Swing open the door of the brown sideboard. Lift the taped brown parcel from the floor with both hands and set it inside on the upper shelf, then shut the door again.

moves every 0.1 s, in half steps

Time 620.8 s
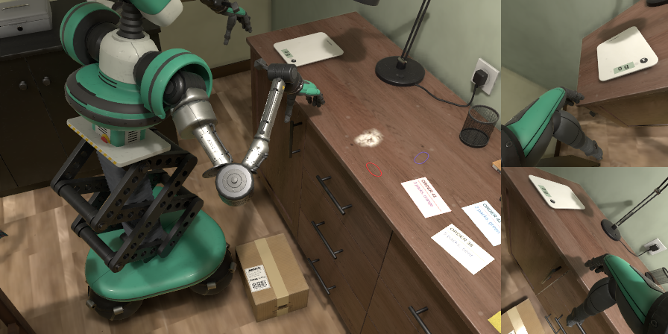C546 R531731532500600499568501573096t515488623i521606624m504606625r487607622l472604602e485718444 L482724631500600500431500428096t515512623i521394624m504394625r487393622l472396602e389701646

hold
R496500497501498506500 L494506497496500501500
R489500492502498514500 L489518492491502503500
R478500486502496525500 L480532489485504504500
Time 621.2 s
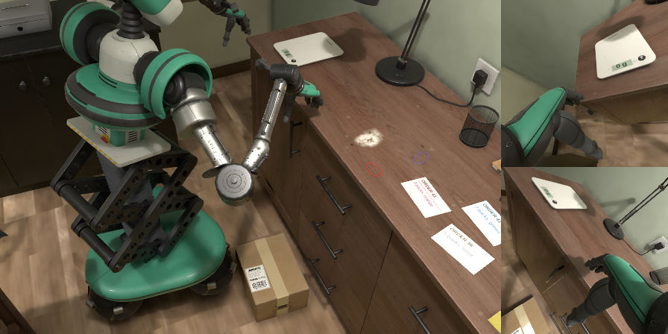C546 R529732532493600500567505574096t515488623i521606624m504606625r487607622l472604602e485719444 L480726630499600496430496429096t515512623i521394624m504394625r487393622l472396602e388702646

R467502481501494533500 L474544484479506503500
R457502477502492537500 L470550483477506504500
R451504474502494539500 L471552481477506504500
R451510474502496541500 L475552480475506504500
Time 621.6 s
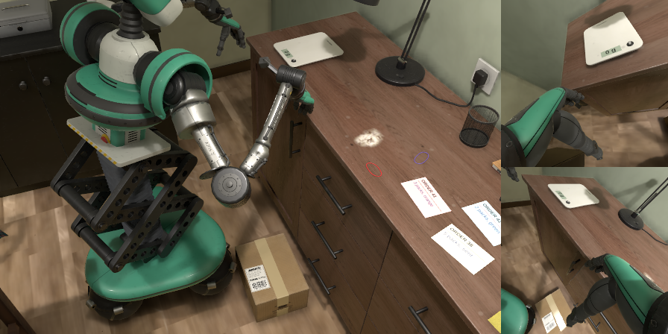C546 R519732527468595500561520577096t515488623i521606624m504606625r487607622l472604602e483721444 L475736626495598481428483433096t515512623i521394624m504394625r487393622l472396602e382708646

R454518472500498540500 L476554482475504506500
R463528476498502540500 L480556485475504504500
R475538478498506540500 L486556486475504504500
R487548480496510538500 L490560486475504502500e477522494
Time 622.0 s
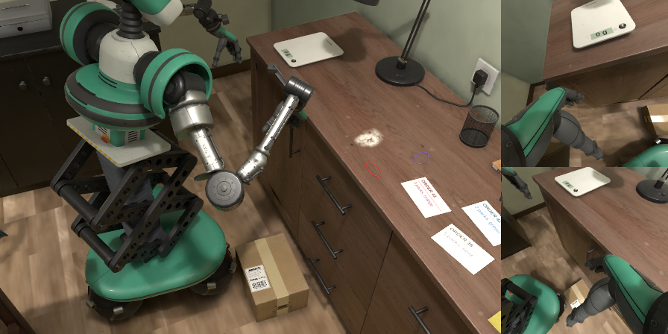C546 R512737523446584500555535576096t515488623i521606624m504606625r487607622l472604602e479724443 L471746622492594466426472439096t515512623i521394624m504394625r487393622l472396602e376714645

R495554479496514536500 L494560489475504502500
R501558480497518534500 L496562489475502502500
R505560481497520534500e485500494 L498562490476502500500
R509562479495522532500 L498566488476502500500
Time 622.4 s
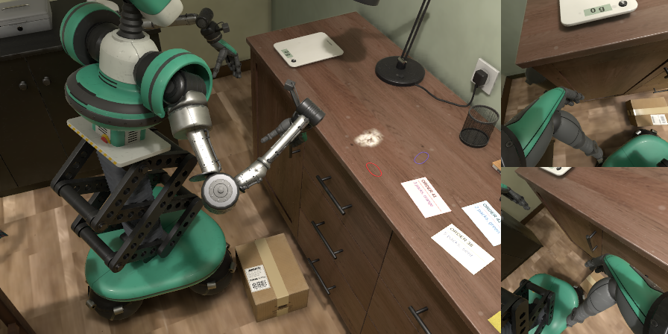C546 R511749518425566507552552567096t515488623i521606624m504606625r487607622l472604602e475725442 L470760619490585449425459447096t515512623i521394624m504394625r487393622l472396602e372719643

R510562477495526530500 L498566488476500498500
R510562475496528528500 L496568487476500498500
R508564473498528526500 L496570487476498498500
R509564471498530524500 L496572487474498498500
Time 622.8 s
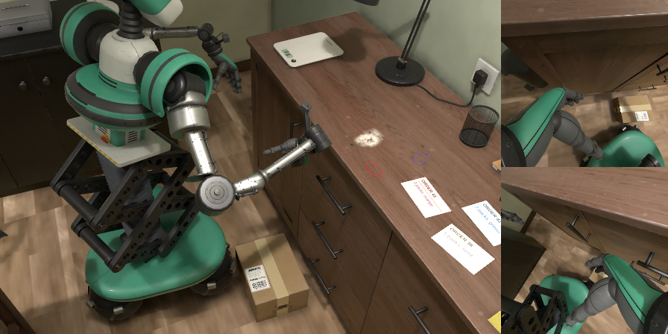C546 R513761514416551521553564556096t515488623i521606624m504606625r487607622l472604602e472727442 L470773616491575435425451455096t515512623i521394624m504394625r487393622l472396602e370725639

R509564471496532524500 L496572485474498498500
R507562469496532524500 L496572485476496496500
R505562466497532522500 L497572483478494497500
R506562464497534520500 L495574483479492495500e493528479
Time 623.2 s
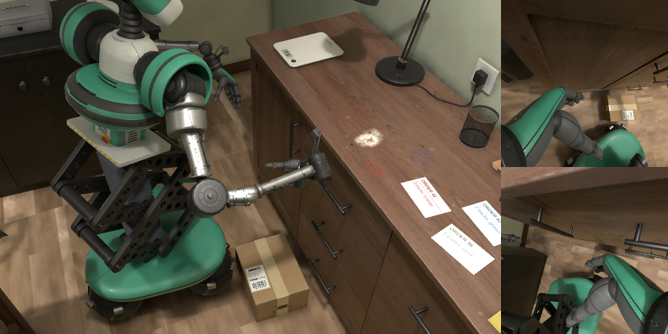C546 R514772509416539537553573544096t515488623i521606624m504606625r487607622l472604602e466730443 L469786613493564424425446461096t515512623i521394624m504394625r487393622l472396602e369732635

R506562464495534519500 L495572483479492495500
R506562462495534519500 L493572483481490495500
R506560462497534518500 L493572481481490495500
R504560460498536516500 L491574480483488495500
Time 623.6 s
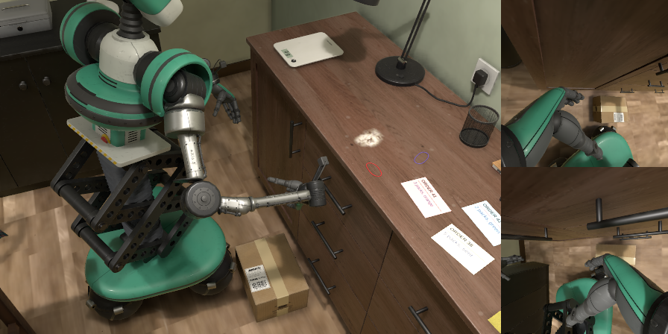C546 R516785502423527558551582528096t515488623i521606624m504606625r487607622l472604602e462733444 L468802608501551414425443465096t515512623i521394624m504394625r487393622l472396602e368738630

R504560460496536515500 L493572481483488495500
R504560460495536517500 L491572478484486498500
R504560460495536517500 L492570476484486498500
R505560458496536515500 L490572476486484496500
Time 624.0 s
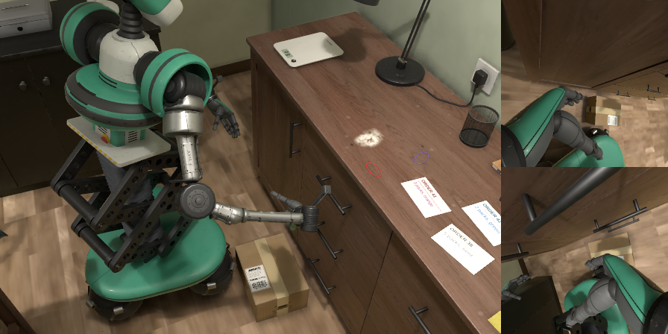C546 R518797494438521575545588513096t515488623i521606624m504606625r487607622l472604602e458736445 L467816604511541409427441465096t515512623i521394624m504394625r487393622l472396602e369745622

R505560458496536515500 L490570476488482496500
R504560460496536515500 L490570476488482498500
R504560460495534517500 L490570474488480498500
R506560460493534517500 L490570474490480498500
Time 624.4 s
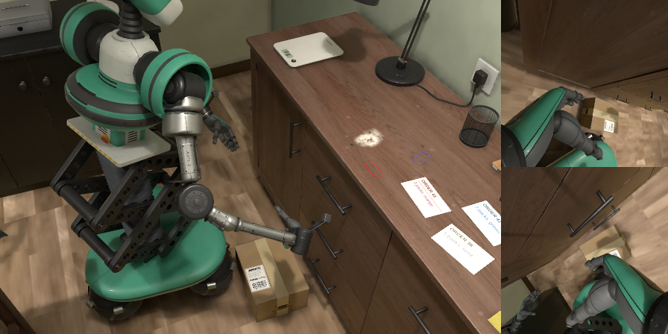C546 R520810487456517588536593501096t515488623i521606624m504606625r487607622l472604602e456739448 L466830599523533408431439461096t515512623i521394624m504394625r487393622l472396602e371751613

R508560459493536517500 L486570472492478499500
R507560459491536517500 L488568472494478501500
R506560460491536517500 L486568472493476503500
R506560460491534517500 L488564472495476503500
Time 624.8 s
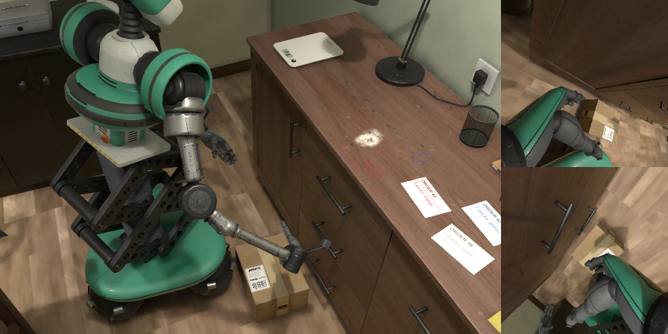C546 R522822479477518596523596488096t515488623i521606624m504606625r487607622l472604602e458742451 L464844593537528412438436454096t515512623i521394624m504394625r487393622l472396602e374756603

R506560460491534517500 L487564470497474504500
R505552466492532515500 L488552472499478504500
R504540474492526511500 L489540478499484506500
R502524484495516505500 L494522489499490504500
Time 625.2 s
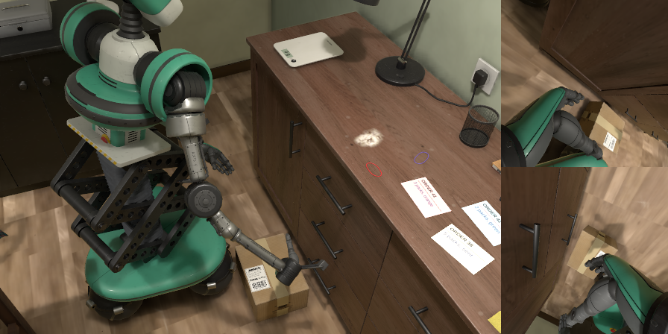C546 R524831473493520598512597480096t515488623i521606624m504606625r487607622l472604602e462744455 L462853589547528417446434447096t515512623i521394624m504394625r487393622l472396602e378758594

R501508492498506502500 L497510495
L500502500
R500498500
hold
Rt501500500i500501500
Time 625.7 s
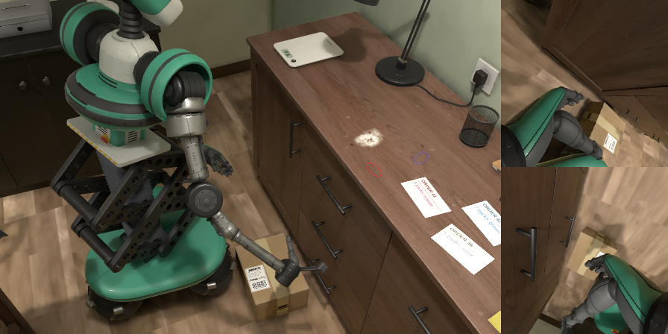C546 R524832472496521598510597479096t515488623i521606624m504606625r487607622l472604602e462744455 L462854588549528418448434446096t515512623i521394624m504394625r487393622l472396602e379758593

Rt520512503i501507497m500504500r500501500
Rt550542495i502517492m500514497r499509497l499502499
Rt559571477i504532479m500534488r498516493l495508495
Rt534588458i505530478m500534485r496530483l491514489
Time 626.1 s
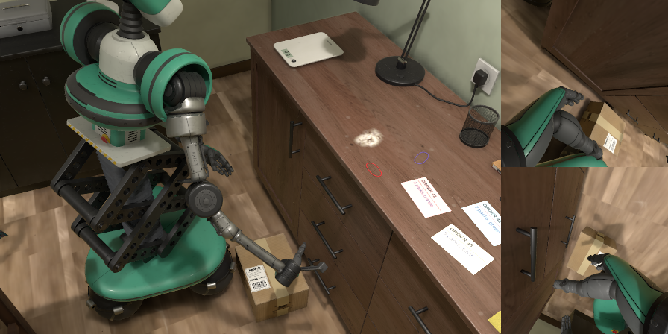C546 R524832472495521598510597479075t574539612i524628612m504632619r486619617l469609599e462744455 L462854588549528418448434446096t515512623i521394624m504394625r487393622l472396602e379758593

Rt494578456m501528482r496523485l490515486
Rt478548472m501515487r497519484l493509490
Rt480521489i500504496m500508492r499510490
Rt490506498i500503496l498503496
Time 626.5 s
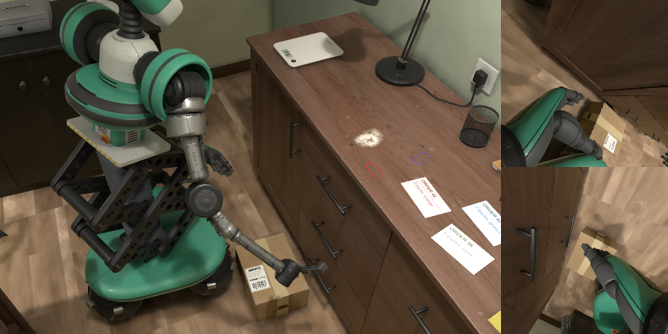C546 R524832472496521598510597479030t559602575i526641600m504653603r483644598l461619591e462744455 L462854588549528418448434446096t515512623i521394624m504394625r487393622l472396602e379758593

Rt495502499i500503496r500502498 Lt501500500i500499500
Lt520488503i501493497m500496500r500499500
Lt550458495i502483492m500486497r499491497l499498499
Rl500503497 Lt558429477i504469479m500466488r498484494l495492495
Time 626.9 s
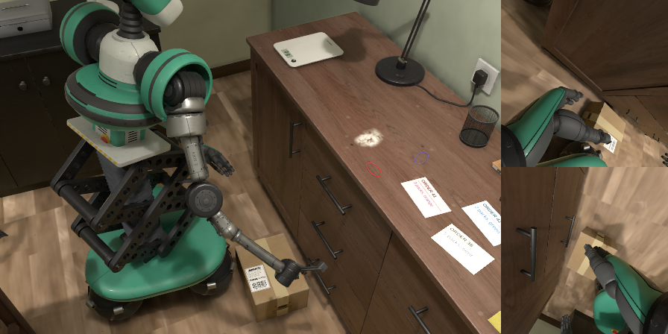C546 R524832472495521598510597479030t555604574i527644597m504653602r483645598l460620589e462744455 L462854588549528418448434446089t551488624i522384620m504384624r487388620l471395602e379758593

Lt534412458i505470478m500466485r496471483l491486489
Lt494422456m500472482l490486486
Rl500502497 Lt478452471i502491491m500485487r498485489l493491490
Rl499502497 Lt480480489i500496496m501492492r498491491
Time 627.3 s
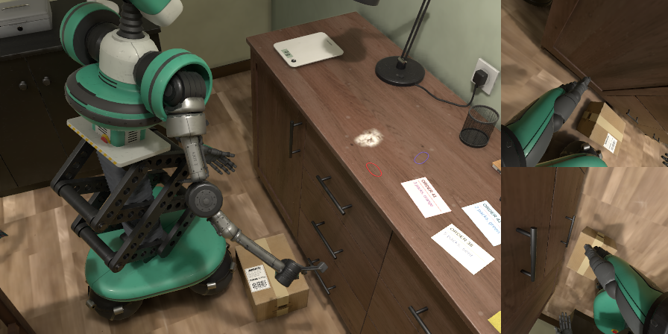C546 R524832472495521598510597479030t555604574i527644597m504653602r483645598l460622586e462744455 L462854588549528418448434446030t562400576i526360601m504349604r483361604l462382591e379758593

Lt490494498i500497496r499493493l498497496
R500502500 L500502498
R498510498l500502498e500510500 L498512498t498499500i501497496m500499499e498514498
R496526497500500502500e497528504 L497528495498500502500i500499498l500497496e489534490
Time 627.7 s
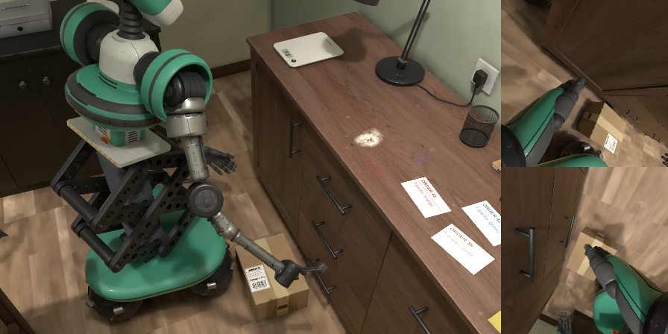C546 R524834472496521598510597479030t555604574i527644597m504653602r483645598l460623585e462745455 L461856588549528417448434446030t556397575i527356597m505347602r482355598l461381590e379759593

R496544497e496548510 L495548493t500499499e484558485
R498554498498500502500l500501498e500560514 L499558496e490566484
R498560498e503562517 L498562498e498566488
R500550500l500499500e500556512 L500552500t501500500e489564490
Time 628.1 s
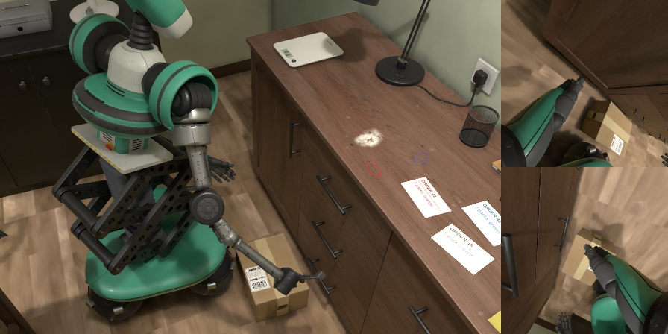C546 R523845471495523597509597478030t555604574i527644597m504653602r483645598l460624583e463755458 L461868587549528417448433447029t556396574i527357597m505346602r482355598l461381590e378771590

R500546500l500499501e499554508 L500546500e481562491
R500540500e495552505 L500540500e475562492
R500540500e495552507 L500540502e479560493
R502540500e495552507 L502540502t498499500e481558493
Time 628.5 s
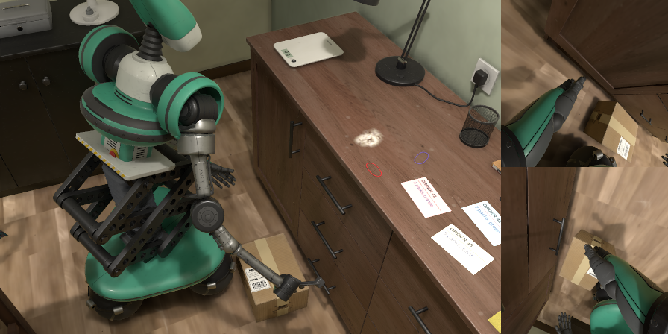C546 R524853471495523597509597478030t555604574i527644597m504653602r483645598l460623585e462766459 L461875587549528417448433447030t558397574i526357597m505346602r482355598l461381590e374783589

R502540502e497554508 L504538503e483558489
R503532505502500498500e491552507 L505530505e478558488
R505518505e487542506 L505514507500500498500t500501500e476546488
R505504505502500498500 L505500505t501501500e485522490
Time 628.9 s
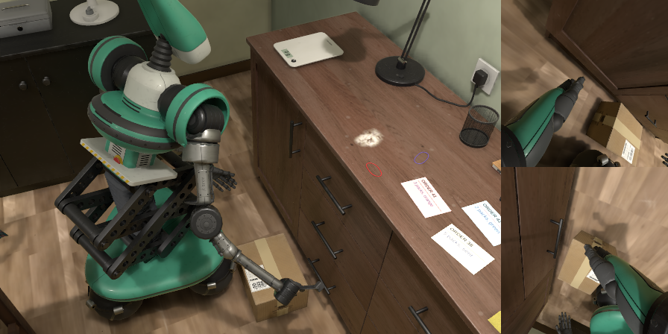C546 R524860472495522597510597478030t555604574i527644597m504653602r483645598l460623585e460776461 L462881588549528417448433447029t555396574i526357597m505346602r482355598l461381589e370795587

L504494503502500498500t500500501
R498498500 L500498500
Lt499499500
hold
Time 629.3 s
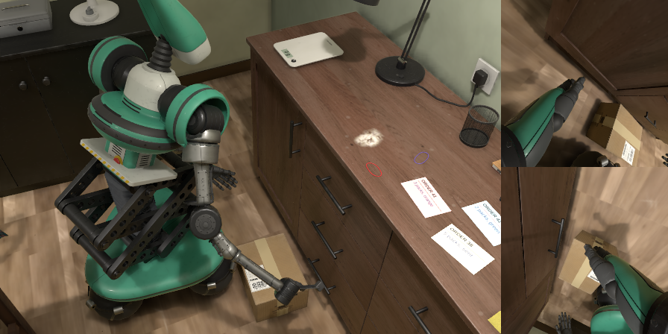C546 R524859472495521598510597479030t555604574i527644597m504653602r483645598l460623585e460777461 L462881589549529418448434446029t556396575i526357597m505346602r482355598l461380589e369795586

hold
R494510499501494496500 Lt501500500
R488520496499484492500
R481530495500474488500
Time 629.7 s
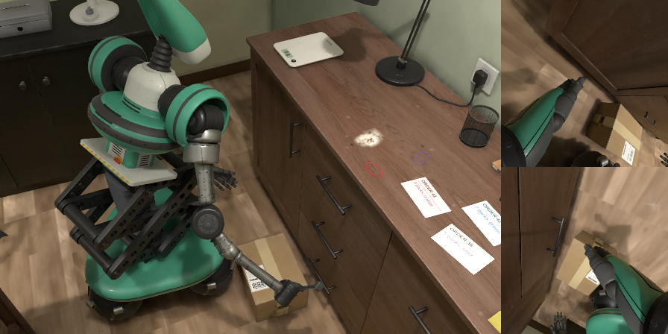C546 R523862472489522597515597480030t555604574i527644597m504653602r483645598l460623585e461777462 L462881588549529418448434446030t557397574i526357597m505346602r482355598l461380589e369795586

R477536494498468486500 Lt499500500
R472540496499464484500
R472540496499464482500
R472538496499464482500
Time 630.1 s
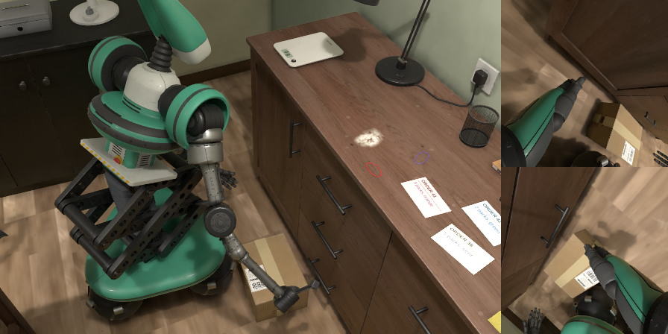C546 R517870471469524592531594486030t555604574i527644597m504653602r483645598l460623585e470779464 L462881588549529418448434446030t556397574i526357597m505346602r482355598l461380589e369795586

R472540496497466481500 Lt499499500
R475550504492474485500 Lt501500500
R478560513488484488500 Lt501500500
R484570522483494491500 Lt499500500
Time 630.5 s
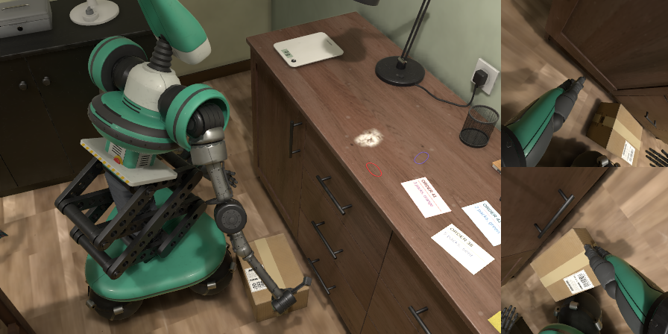C546 R512880471458533585543589487030t555604574i527644597m504653602r483645598l460623585e477781469 L462881588549529418448434446030t557396574i526357597m505346602r482355598l461380589e369795586

R487572528481500493500 Lt501500500
R491568533481504493500 Lt499500500
R490560537485504494500
R487540543494502497500 Ll499497497
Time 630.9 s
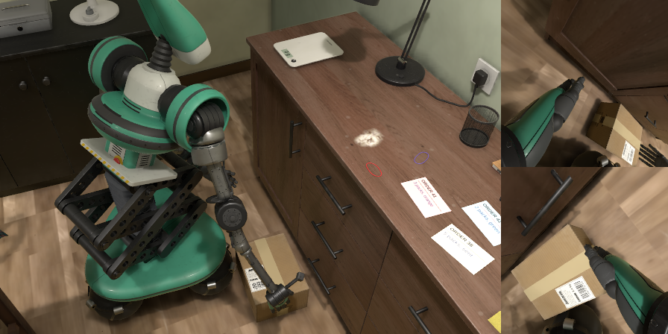C546 R510894478462544581546585476030t555604574i527644597m504653602r483645598l460623585e477785475 L462881588549529418448434446029t555396574i526357597m505346602r482355598l461380589e369795586

R486520548504500503500
R484506552509500506500
R484500562515498506500 Ll499498497
R479496572519498507500 Ll500499498
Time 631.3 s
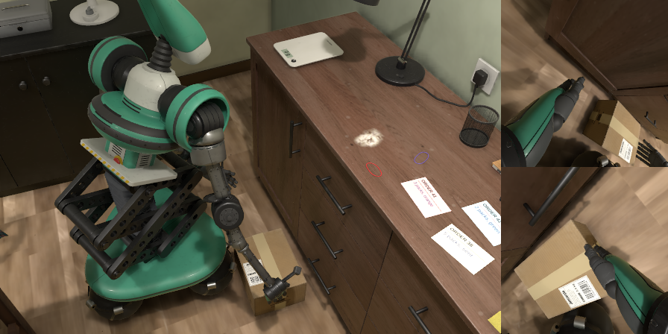C546 R507895489460537584544588482031t555604574i526646594m504654601r483645598l460623585e474787478 L462881588549529418448434446029t555396574i526357597m505346602r482355598l460377585e369795586

R480494578521496507500i501497504 Ll500500499
R477494579519496507500m501499501
R479492580517494507500i501497504
R479494580517494507500i500496504
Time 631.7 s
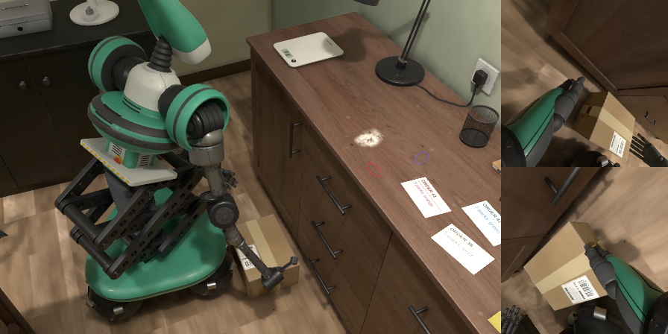C546 R502894505456525586540592494030t555604574i527644596m504654602r483645598l460623585e470790482 L462881588549529418448434446029t555396574i526357597m505346602r482355598l460377585e369795586

R479494580515496504500
R481496582514496504500
R479498580512496504500i501498502
R481498580512496504500
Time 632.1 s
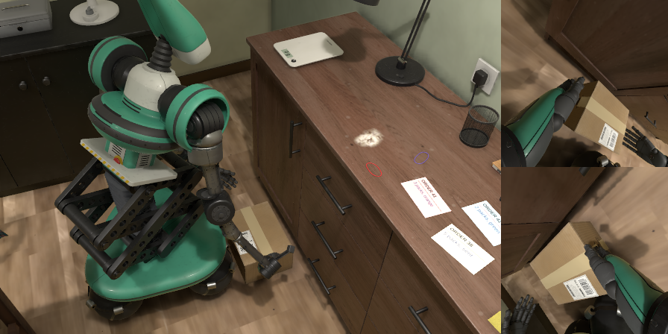C546 R498893521453516587537593503029t555604574i527643597m505653602r483645598l460623585e467792487 L462881588549529418448434446029t555396574i526357597m505346602r482355598l460377585e369795586

R480498578510496504500
R478498576510498504500
R481498572508498503500i500499501
R489498555
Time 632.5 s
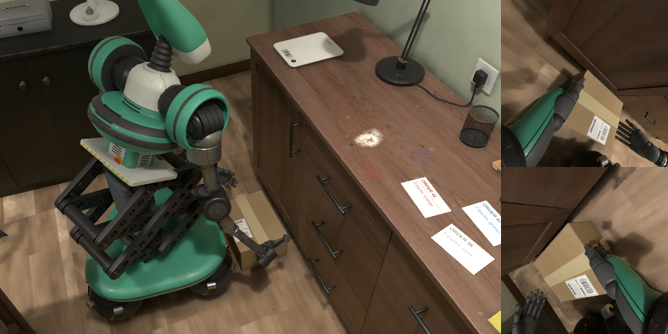C546 R494892536452511587535593508030t555604574i527643598m505654601r483645598l460623585e463794493 L462881588549529418448434446029t555396574i526357597m505346602r482355598l460377585e369795586

R501498535500500500500
R507500505494500499500m500499501
R506500485492500499500
R505500481i500501499
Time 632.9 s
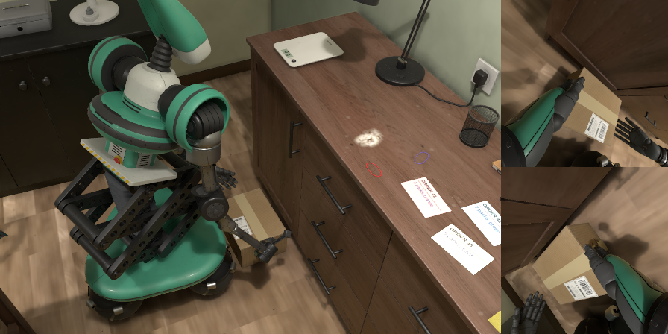C546 R495892536452514586535593504029t555604574i527642598m504653602r483645598l460623585e461794493 L462881588549529418448434446029t555396574i526357597m505346602r482355598l460377585e369795586

R502500488
hold
hold
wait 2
R509500497496502497500e500496488
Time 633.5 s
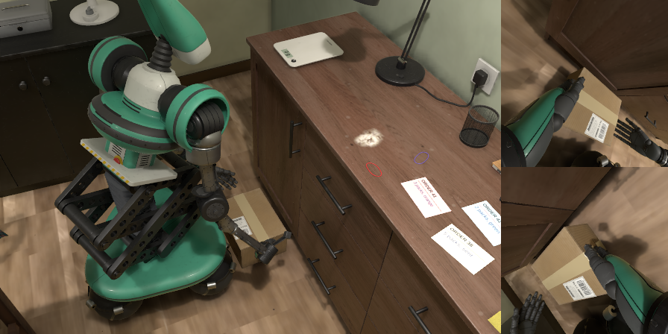C546 R496893536452514586535593504029t555604574i527643597m504653602r483645598l460623585e461794493 L462881588549529418448434446029t555396574i526357597m505346602r482355598l460377585e369795586

R519502493488504496500e500494476
R528504492483504495500e500488464
R526502502481506495500e499486457
R512498512483510495500e496482451
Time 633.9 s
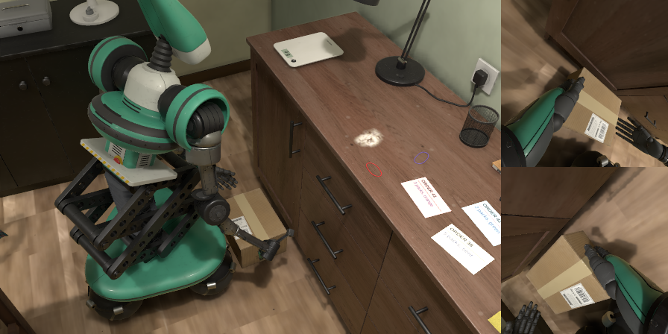C546 R500894535455524586538592494029t555604574i527643597m504653602r483645598l460623585e461792486 L462881588549529418448434446029t555396574i526357597m505346602r482355598l460377585e369795586

R495494521486512498500e496480451
R478492525491510503500e497480457
R472494522495508503500e499486467
R480496513499506504500e499490480
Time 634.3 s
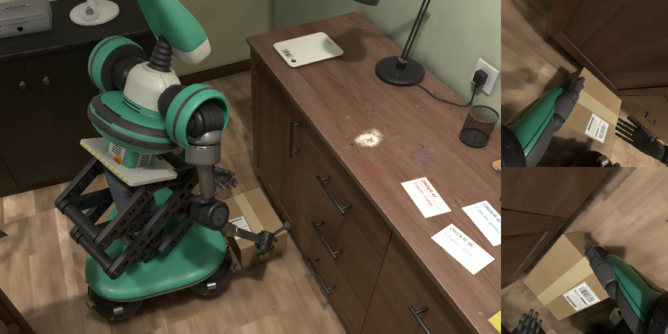C546 R497893540460530587537592485029t555604574i527643597m504653602r483645598l460623585e461788478 L462881588549529418448434446029t555396574i526357597m505346602r482355598l460377585e369795586

R491496505
R498498500500500500500
hold
hold
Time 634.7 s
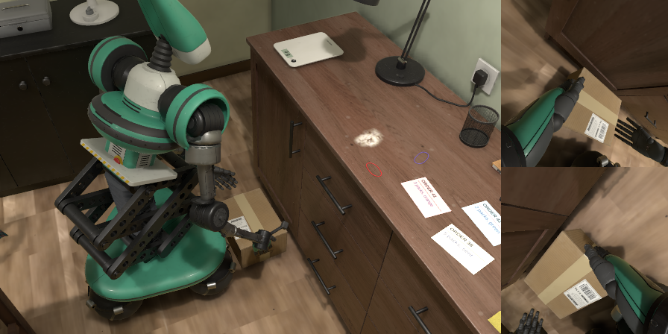C546 R496892540461530587536592484029t555604574i527643597m504653602r483645598l460623585e461788476 L462881588549529418448434446029t555396574i526357597m505346602r482355598l460377585e369795586

hold
L502500498
L507500493498500498500e505500509
L517504484497500495500e511500520
L519512483495500495500e517502533
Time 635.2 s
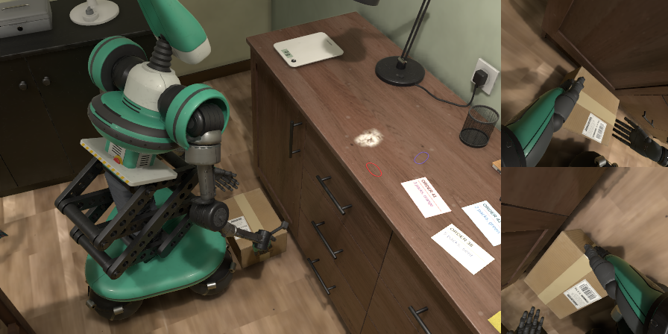C546 R496892540461530587536592484029t555604574i527643597m504653602r483645598l460623585e461787476 L464882586549526417446434447029t555396574i526357597m505346602r482355598l460377585e370795588

L514522486496498497500e522500540
L505532497500496502500e521498544
L493538509503494507500e521496544
L483542520505494509500e518496537
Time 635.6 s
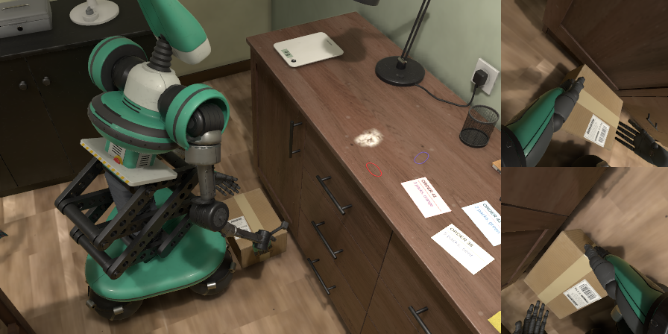C546 R496893540461530587536592484029t555604574i527643597m504653602r483645598l460623585e461788476 L464888586551527418449433446029t555396574i526357597m505346602r482355598l460377585e375795596

L482534522505496509500e512496528
L488520514505498507500e505498517
hold
hold
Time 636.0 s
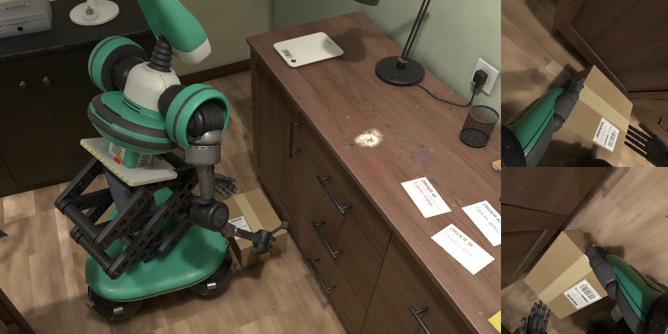C546 R496892540461530587536592484029t555604574i527643597m504653602r483645598l460623585e461788476 L462892589551531420453433443029t555396574i526357597m505346602r482355598l460377585e376794600

hold
R503480492502500500500 L500500500498498500500
R506466487 L500504498498496500500
R501486496 L506520491500496502500
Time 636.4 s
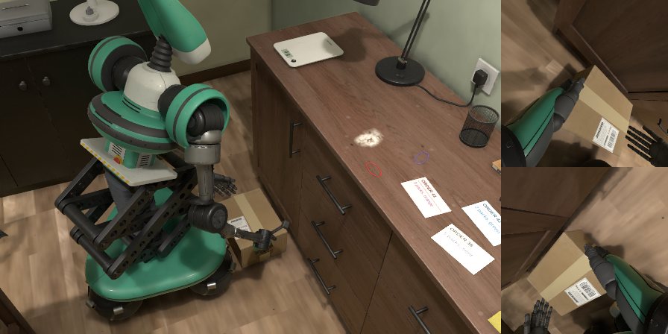C546 R496888539461530587536592485029t555604574i527643597m504653602r483645598l460623585e460786473 L462893589552530420453432443029t555396574i526357597m505346602r482355598l460377585e377795599

R494520515 L511534480501498504500
R485528530504498501500 L515528468498502502500
R482512536508498503500 L516512462496504497500
R482496536512496504500 L514500464493506495500
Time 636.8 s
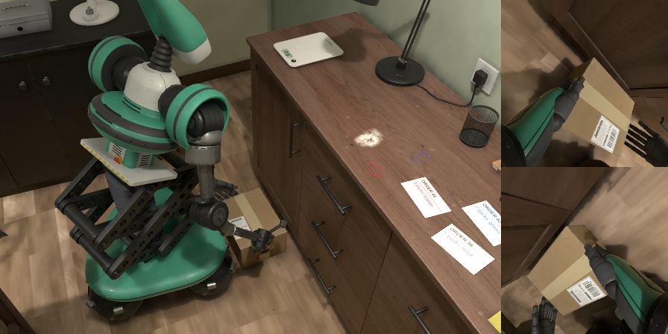C546 R494892544460526588535593488031t555604574i527644596m504654600r483645598l460623585e460789478 L465897583552529420453431445030t555396574i526356595m504345600r482355598l460377585e388795595

R483490530513496506500 L509494467491508494500
R485484528513496506500m500498502 L509484467489510494500i501501502m500503503
R486474524515498506500i501498503m501495506r500499502 L511472469487508492500i500504506m500504505
R489462517517500507500m501493509r500496505 L512458474485506492500i501506509m500504506r500504504
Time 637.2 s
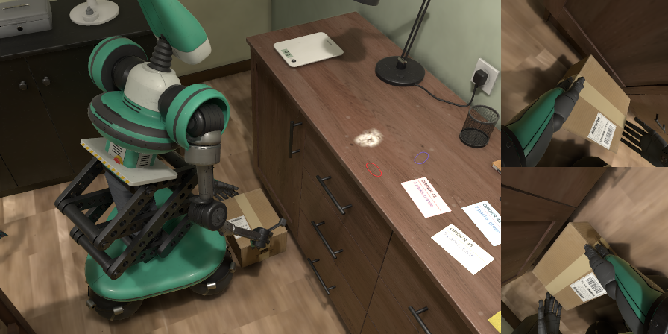C546 R493889546460523589534594491036t555604574i526650588m504660592r482650591l460623585e459788478 L466895581552526418451430447036t555396574i526350588m503340593r482350592l460377585e388795594

R493452507517502509500i501495507m501491512r500494507 L510446473483506489500i501509511m501506509
R497444504519502509500i501493509m501490514r500492509 L509438471481504489500i502509511m501506508r501506507
R496440501519502509500i501492510m501488515 L507434469480504489500i502510512m501509512r501505506
R496432499521502509500i501491511m501489514r500493508 L505426466480504489500i502508509m502510512r501505506e449496514
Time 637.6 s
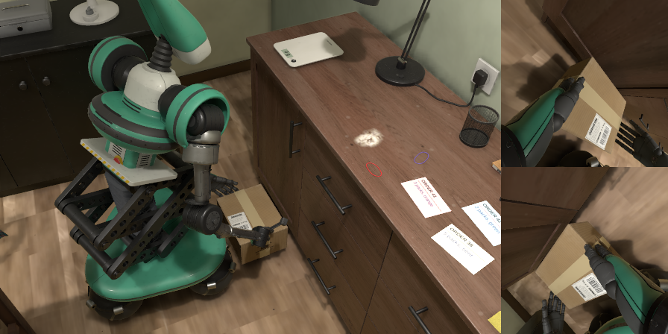C546 R494881543462519591532595494036t555604574i526648590m504660593r482649592l460623585e456784471 L466886580555520419451429449034t555396574i526352591m503341595r482351592l460377584e375795595

R495424495523502510500i501491511 L504418462480506487500i502508510m502510512r501506507e449492518
R493414495524502512500m501490513r500493508 L500412462478506486500i502510512m502510512r501506507l500500501
R493408493524502512500i501490511m501489513r500493509 L502404462476506486500i502508510m501511512r501506507
R495404493524500512500i501489512m501488515r500492509 L502400462476508486500i501509510m501511512r500507508
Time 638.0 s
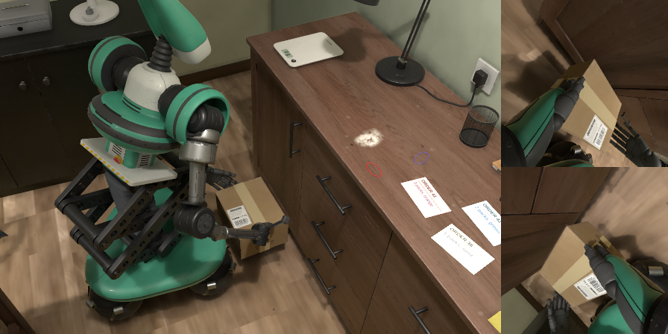C546 R495863537466511593529596499034t555604574i527646594m505659595r482649592l460623585e452777461 L465869578559511420449428453031t555396574i528356596m505343598r483352593l460377585e361792600

R495408495525500510500i500489512m501486516r500492510 L506402462476510488500i500509509m501512512r500507508
R492422501525500510500i500489511m501485516r500491511 L507418467478512488500m500512512r500507509
R491438507i500489511m500485516r499491511 L509436469480512489500m500511510r500508509
R490462515m500485516r499489512 L509460467481512491500i499506505m499510509r499508510
